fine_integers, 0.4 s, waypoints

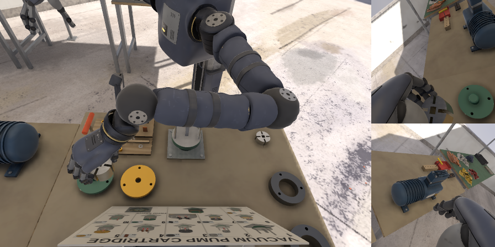R 510 -84 1177, 0 0 -100, 100 0 0, 96, tips 15 -12 123, 21 106 124, 4 106 125, -13 107 122, -28 104 102. L 536 395 1047, -1 -11 -99, -99 15 0, 48, tips 15 -16 125, 21 -79 126, 4 -80 126, -12 -72 122, -28 -74 109. Base. Camera 519 706 1490, -39 -53 -75, -84 53 6
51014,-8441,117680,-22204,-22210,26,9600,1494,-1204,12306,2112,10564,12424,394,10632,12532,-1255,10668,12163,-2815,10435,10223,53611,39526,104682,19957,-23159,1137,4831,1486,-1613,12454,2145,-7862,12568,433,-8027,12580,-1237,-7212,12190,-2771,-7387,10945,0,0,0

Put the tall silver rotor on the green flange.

50950,-8497,117708,-22213,-22215,5,9600,1492,-1200,12307,2112,10562,12425,393,10631,12533,-1256,10666,12164,-2816,10434,10224,42901,36120,106202,14259,-26758,788,3330,1649,-4823,11640,2034,-6091,12263,447,-6640,12264,-1190,-7063,12162,-2766,-7372,10944,2,0,-3
